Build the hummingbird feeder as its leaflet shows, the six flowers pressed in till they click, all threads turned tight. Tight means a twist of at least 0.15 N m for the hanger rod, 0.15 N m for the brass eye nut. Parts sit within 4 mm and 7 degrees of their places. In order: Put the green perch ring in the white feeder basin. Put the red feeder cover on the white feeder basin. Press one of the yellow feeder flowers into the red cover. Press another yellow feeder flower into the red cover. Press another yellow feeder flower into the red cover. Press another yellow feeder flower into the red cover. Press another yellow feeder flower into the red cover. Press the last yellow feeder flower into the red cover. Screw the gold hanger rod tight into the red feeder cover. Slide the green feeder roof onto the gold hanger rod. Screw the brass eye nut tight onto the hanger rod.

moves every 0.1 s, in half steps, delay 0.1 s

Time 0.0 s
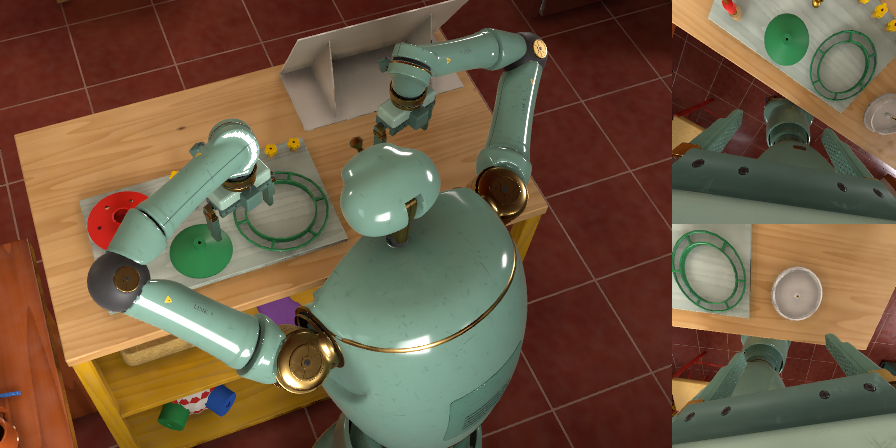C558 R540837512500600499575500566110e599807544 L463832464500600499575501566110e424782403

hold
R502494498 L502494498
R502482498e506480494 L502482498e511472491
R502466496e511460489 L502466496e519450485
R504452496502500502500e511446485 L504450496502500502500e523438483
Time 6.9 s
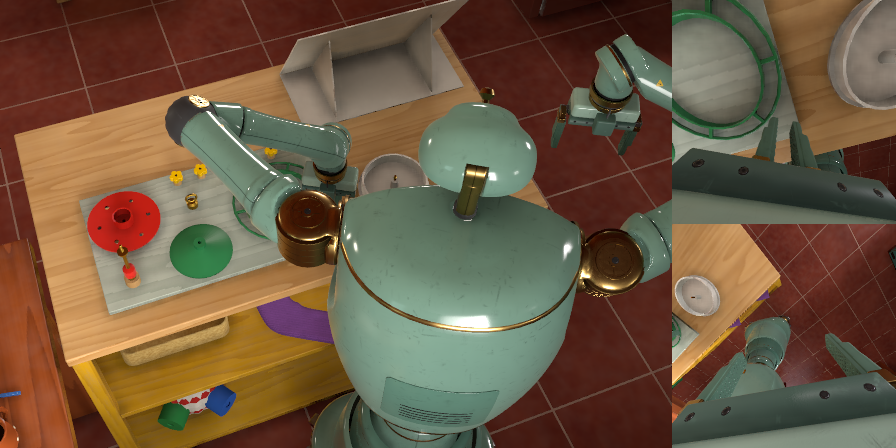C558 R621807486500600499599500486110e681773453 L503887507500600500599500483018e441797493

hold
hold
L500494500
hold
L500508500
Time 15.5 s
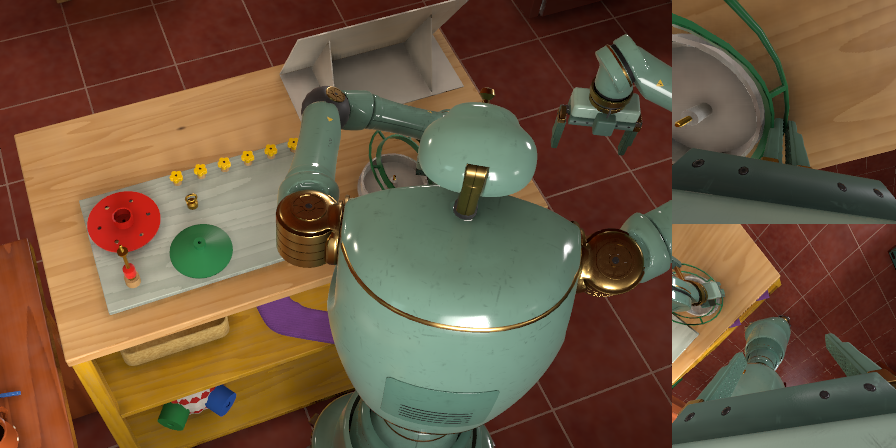C558 R621807486500600499599500486110e681773453 L566898527502600501599498483006e501811511

hold
hold
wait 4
L498500498500500500509
hold
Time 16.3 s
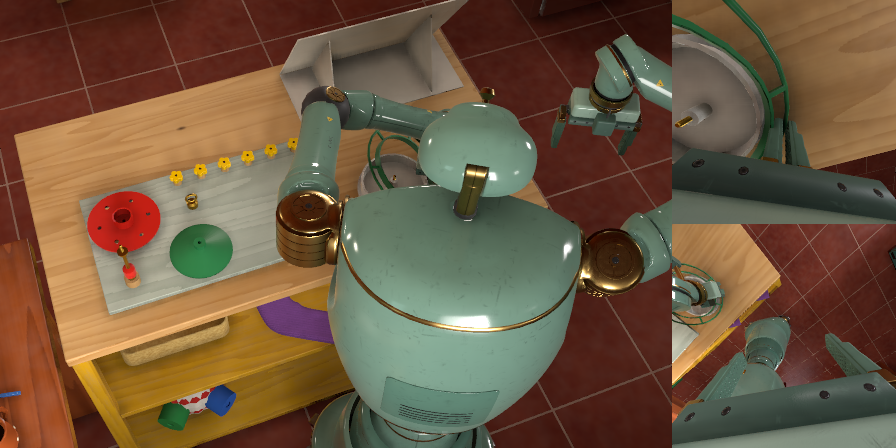C558 R621807486500600499599500486110e681773453 L565898527502600501599498483006e501811511

hold
hold
hold
hold
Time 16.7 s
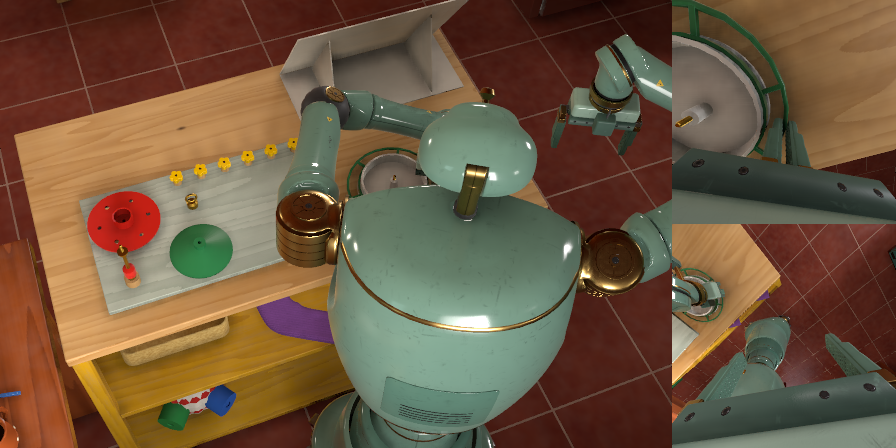C558 R621807486500600499599500486110e681773453 L565898527502600500599498483007e501811511

hold
L500502500
L500506500
hold
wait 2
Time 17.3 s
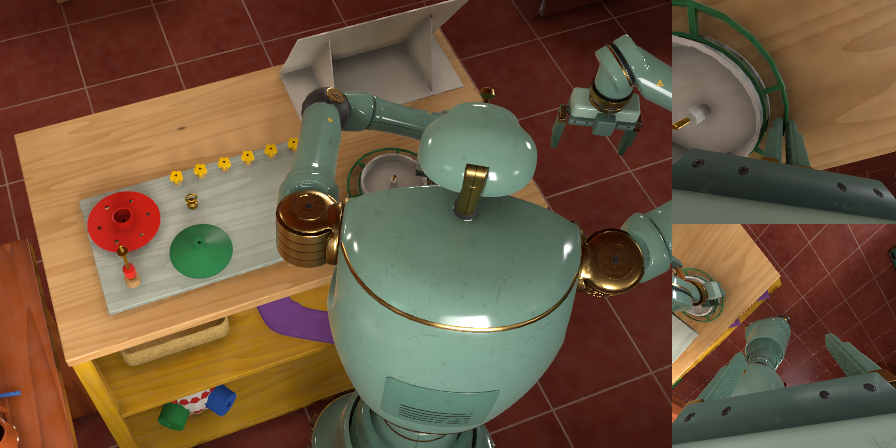C558 R621807486500600499599500486110e681773453 L565899527502600500599498483007e502811511

L500500498500500500511
hold
hold
L500498500
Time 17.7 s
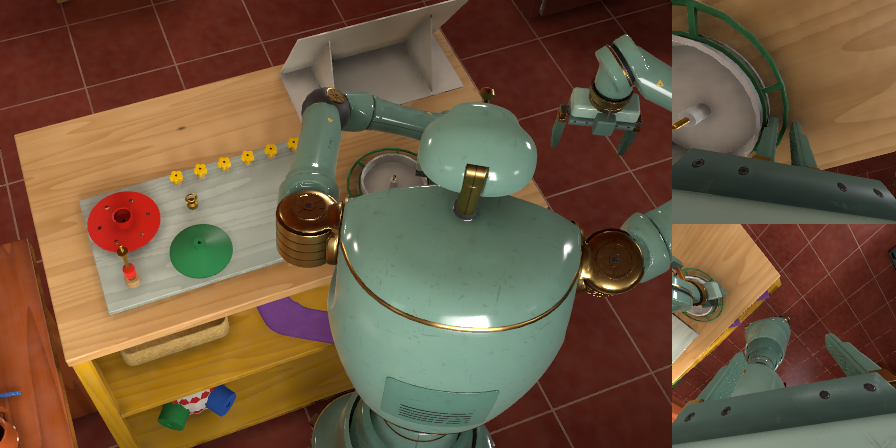C558 R621807486500600499599500486110e681773453 L566899527502600500599498483018e502812511

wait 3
L500478500
L496454500500500500503
L482430497
L462424494500500500503
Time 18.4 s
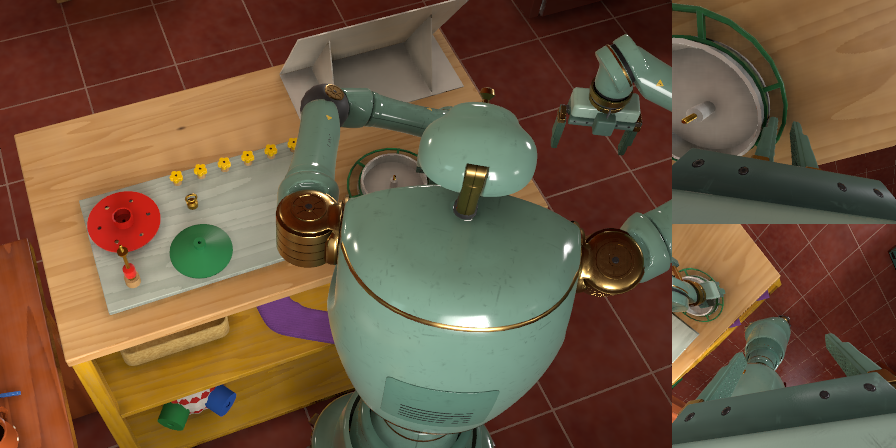C558 R621807486500600499599500486110e681773453 L565893527502600501599498483021e499806512

L428444490e428446506
L401474486500500502503
L387494484
L385498483498500502503
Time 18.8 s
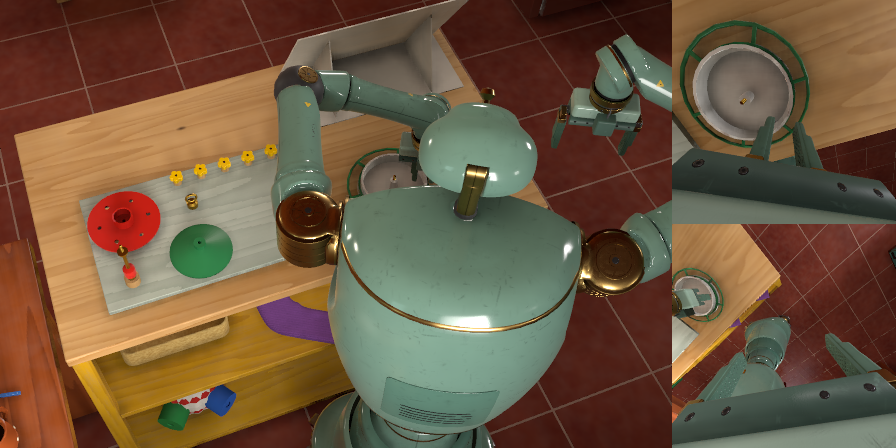C558 R621807486500600499599500486110e681774453 L549884525502600501599498483027e481798512

L385500483
L385500483500500502504
L385502483
L383502483500500502503
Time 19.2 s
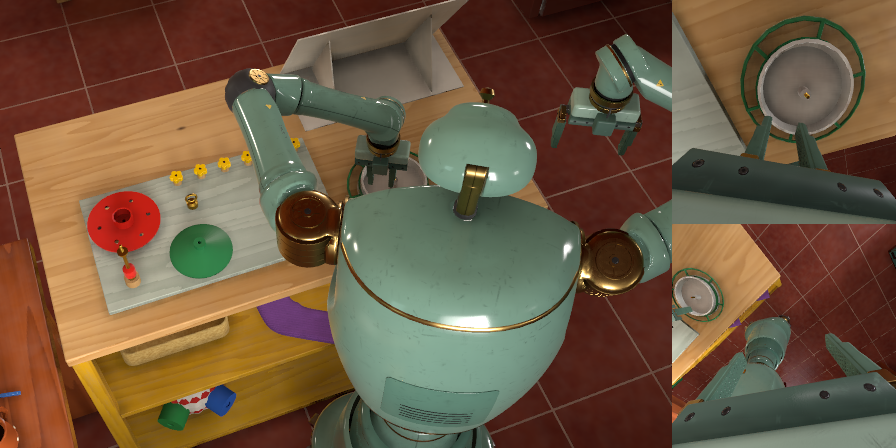C558 R621807486500600499599500486110e681774453 L526883521501600501599499483034e459796505

L385500485
L385500485500500502503
L385500485
L385500485500500502504
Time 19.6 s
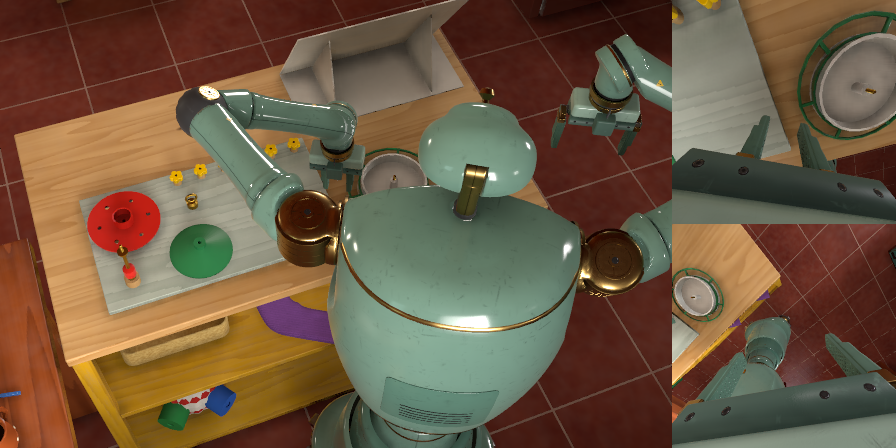C558 R621807486500600499599500486110e681774453 L502884518501600501599499483040e439796490

L385500483
L385500485500500502503
L387500486
L387500486500500504503
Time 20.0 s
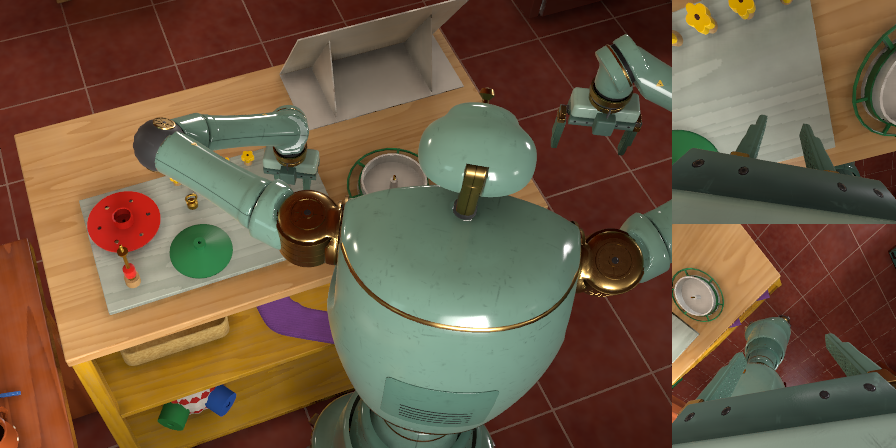C558 R621807486500600499599500486110e681774453 L478884515501600501599499483047e425797471

L385500487
L385500487500500502504
L385500485500498502500
L385500485502498504503
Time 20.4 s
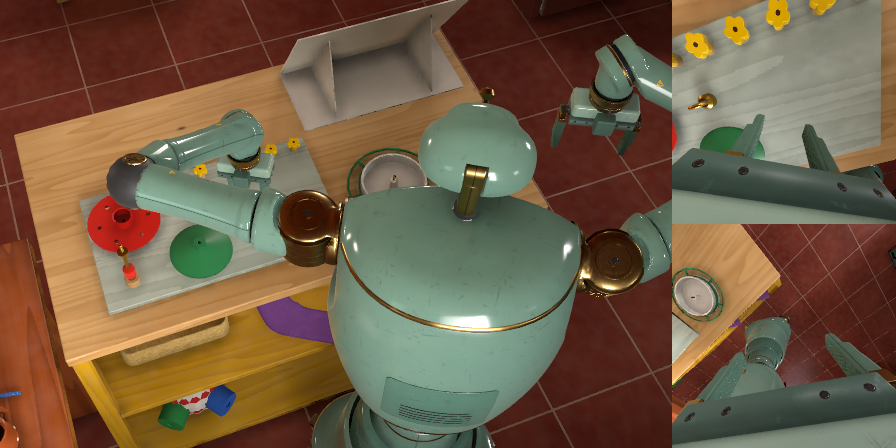C558 R621807486500600499599500486110e681774453 L454884511501600500599499483054e418798454

L385500485
L387500486500500502503
L385500487500500502500e496506458
L385500485500500502504e500510466
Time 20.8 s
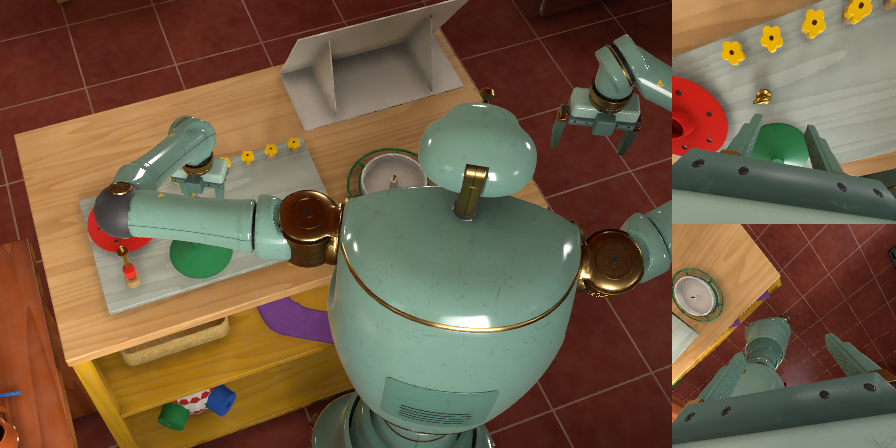C558 R621807486500600500599500486110e681774453 L430884508500600500599500484060e416799442

L385500485e499510474
L387500486500500504500
L389502486
L397502488
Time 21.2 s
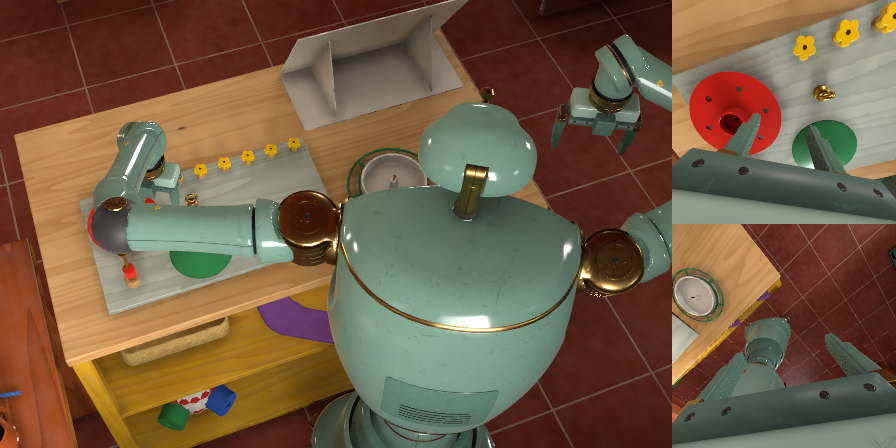C558 R621807486500600500599500486110e681773453 L406884505499600500599501483064e416800439

L420506491
L446512495
L474510499
L492504500
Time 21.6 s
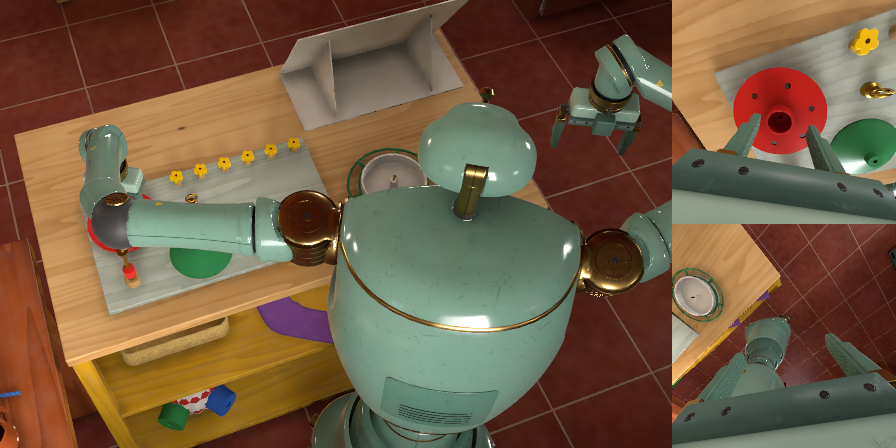C558 R621807486500600500599500486110e681773453 L391886503499600500599501484064e416800442

L500498500
hold
L502502500
L504516494
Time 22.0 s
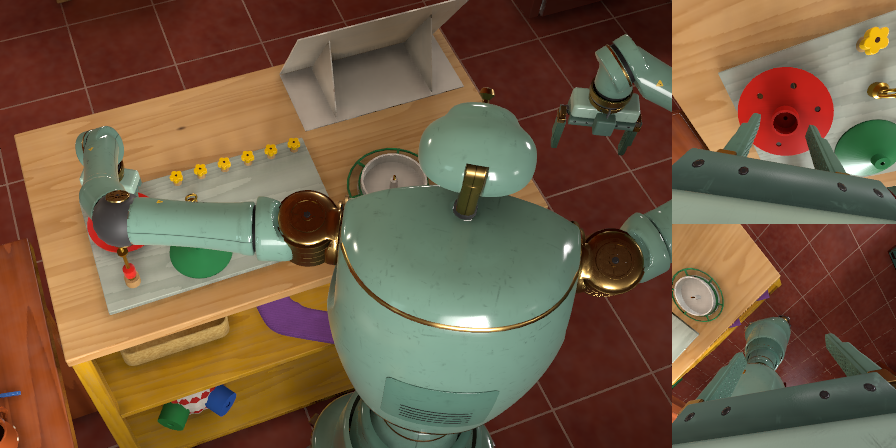C558 R621807486500600499599500486110e681773453 L391886503499600500599501483064e416800442

L507528490
L505534490
L502532494
L500520498
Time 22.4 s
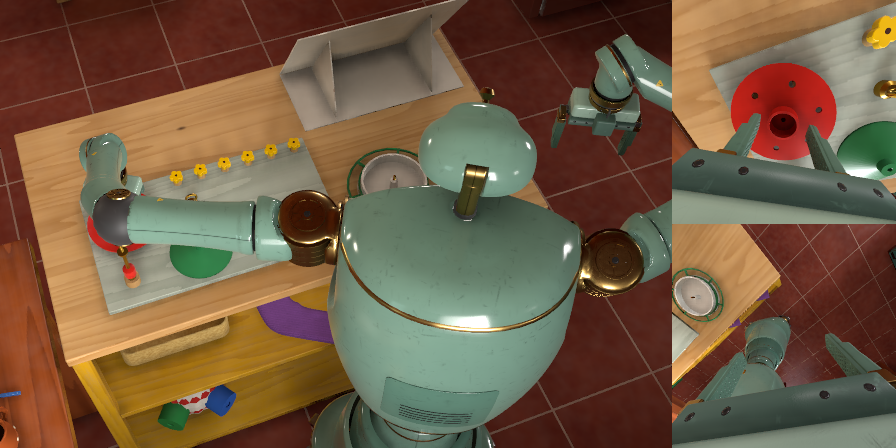C558 R621807486500600500599500486110e681773453 L392892501498600500599502483064e416800444

hold
hold
L500498500500500500460
L500498500500500500460
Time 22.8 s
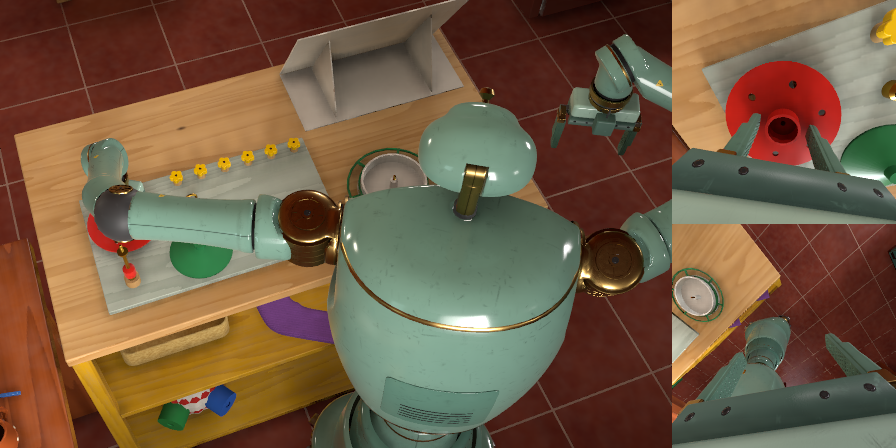C558 R621807486500600499599500486110e681773453 L392893501498600500599502483062e416800445

L500500500500500500460
L500500500500500500490
L500500500500500500490
L500500500500500500490
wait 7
L502502500
hold
hold
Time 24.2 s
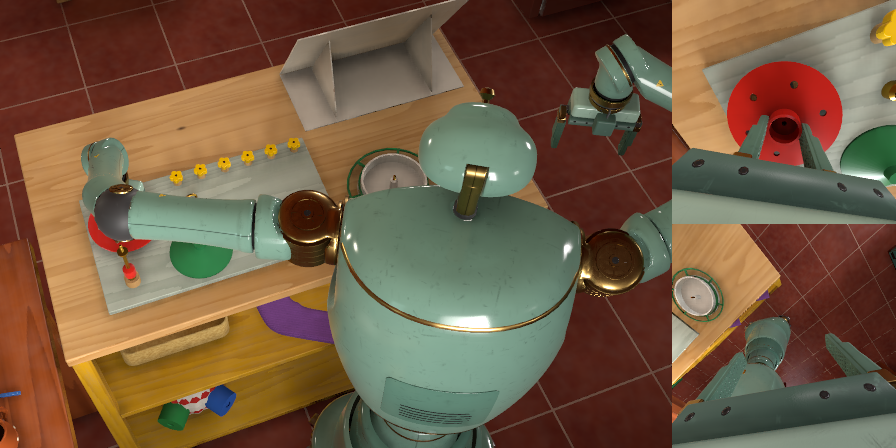C558 R621807486500600500599500486110e681773453 L392893501498600500599502483043e417800445

hold
L500480500
L504458500
L526442505
L553442511
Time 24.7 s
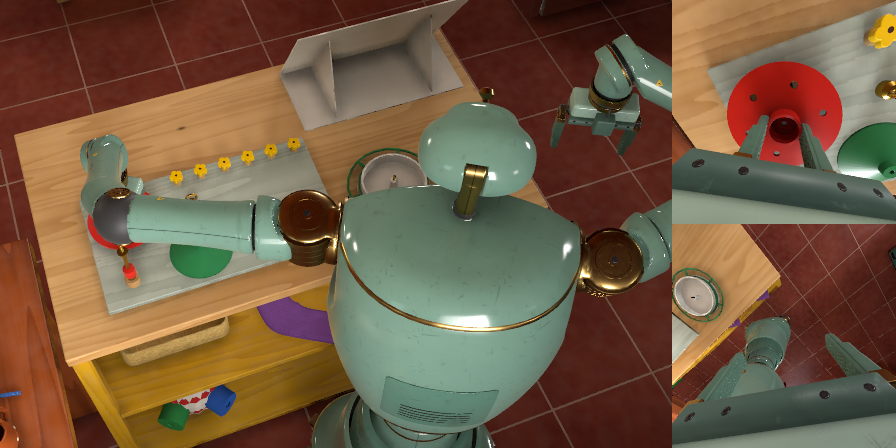C558 R621807486500600499599500486110e681773453 L393888502498600500599502484043e416799440

L583460519
L603484522
L611498524
L613500524
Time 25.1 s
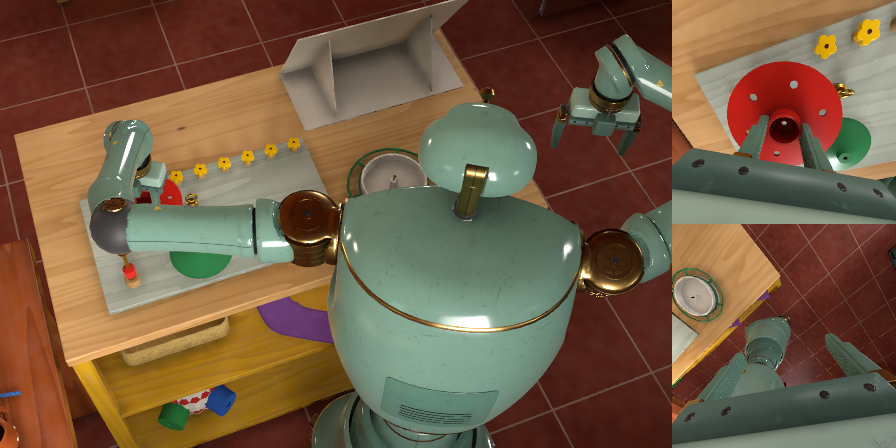C558 R621807486500600499599500486110e681773453 L410882506497600500599503484043e416798439

L615498525
L615498523
L613498522
L613498524
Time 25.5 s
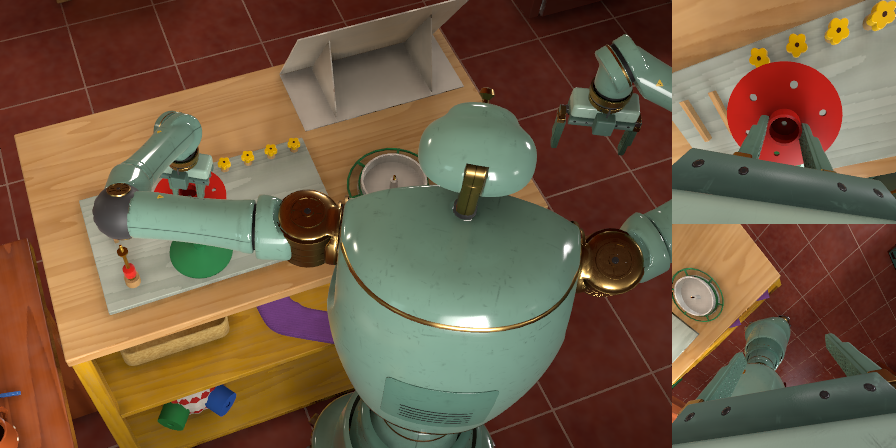C558 R621807486500600499599500486110e681773453 L434882511497600500599503484043e417798448

L613500524
L613500522500502496500
L611498522
L611498522500500498500
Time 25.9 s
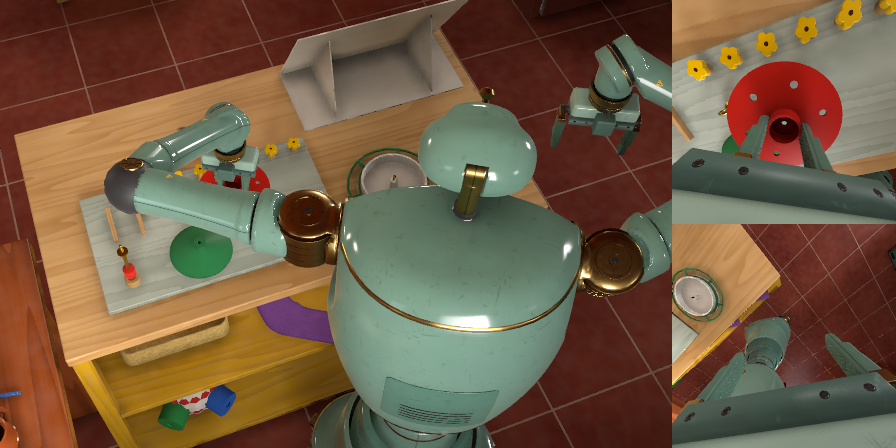C558 R621807486500600499599500486110e681773453 L457882516498600500599502483043e421798463

L611498522e541496586
L611498522
L611498524
L611498522
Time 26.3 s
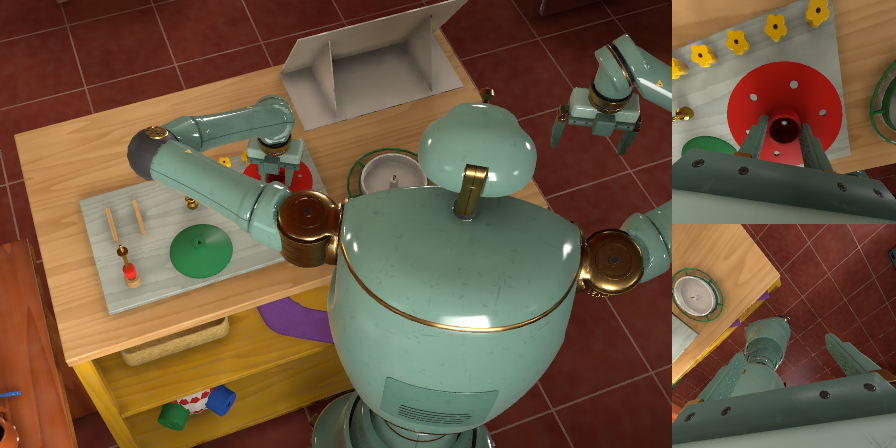C558 R621807486500600499599500486110e681774453 L480882522497600500599503483043e431798482

L609498522498500498500
L609498524
L611498524
L611498524
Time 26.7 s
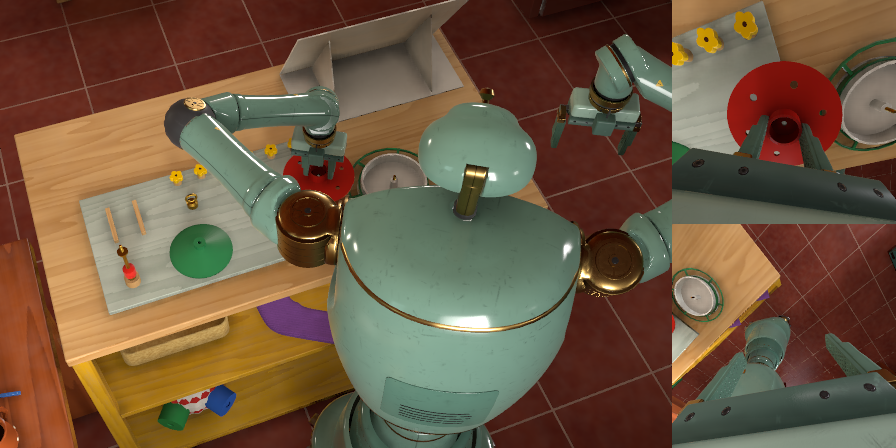C558 R621807486500600499599499486110e681773453 L503882527497600499599502483043e448799498

L609498522
L609498522
L605500524
L599502524
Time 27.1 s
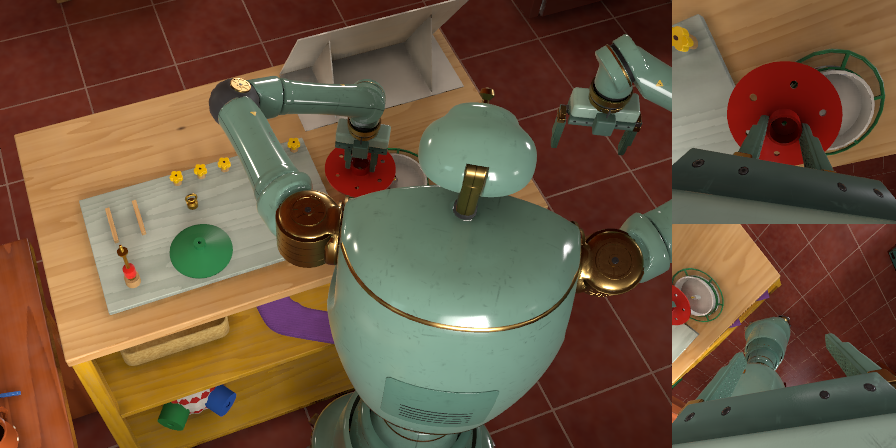C558 R621807486500600499599499486110e681773453 L526882532497600500599502483043e467800508

L573510516500502498500
L545516511
L520512505
hold
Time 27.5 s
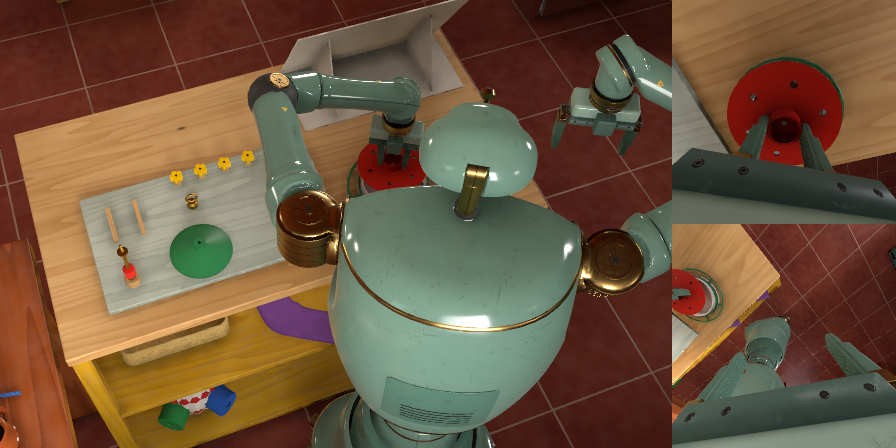C558 R621807486500600499599500486110e681774453 L540884535498600499598502483043e478803511

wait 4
L498498500
hold
hold
hold
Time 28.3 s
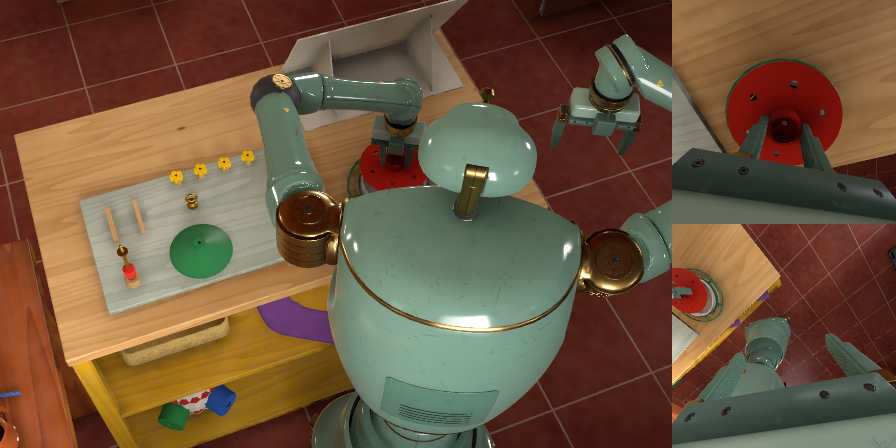C558 R621807486500600499599500486110e681774453 L540884536498600500598502483043e478803511

L499498486
L499500474
L500504472
L499508478
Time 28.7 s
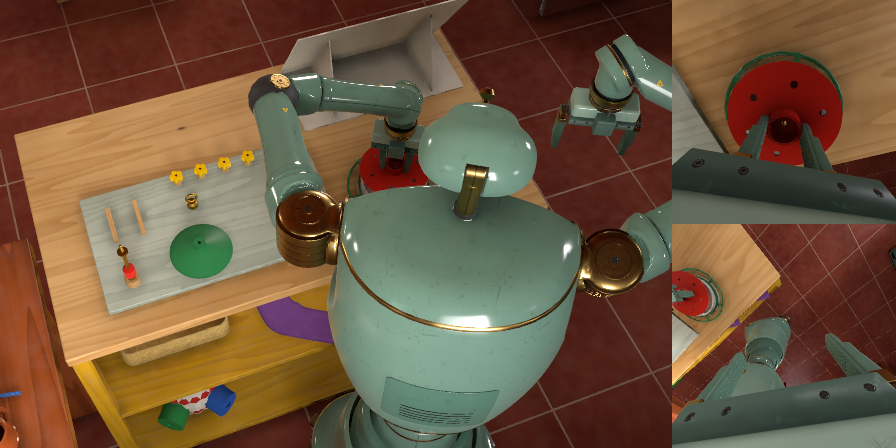C558 R621807486500600499599500486110e681774453 L540885532498600500598502483043e477803511

L501506488
hold
L500498498
hold
hold
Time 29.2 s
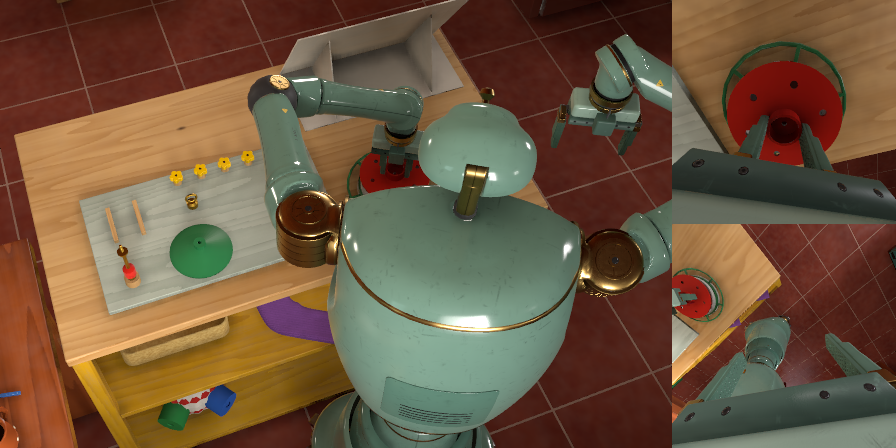C558 R621807486500600499599500486110e681774453 L540886531498600500598502483043e477803511

L500502498
L502504498
L502508498
L500508498
L498510500
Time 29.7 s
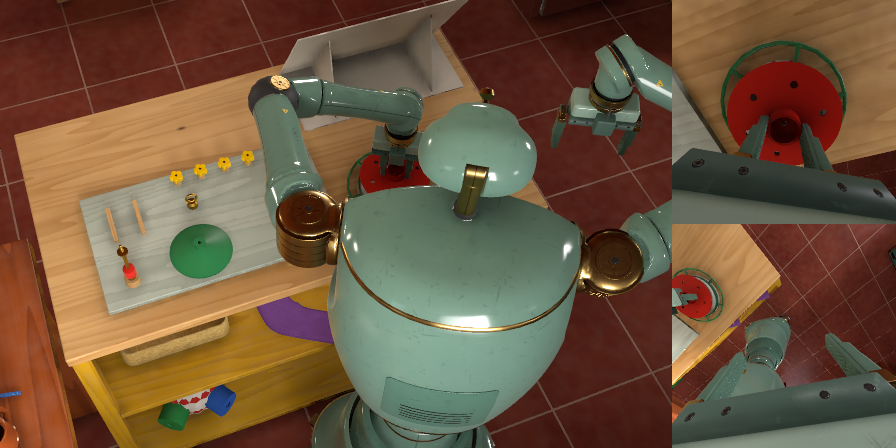C558 R621807486500600499599500486110e681774453 L540887530498600500598502483043e477804511

L500510500
L500510500
L500508498
L500508498
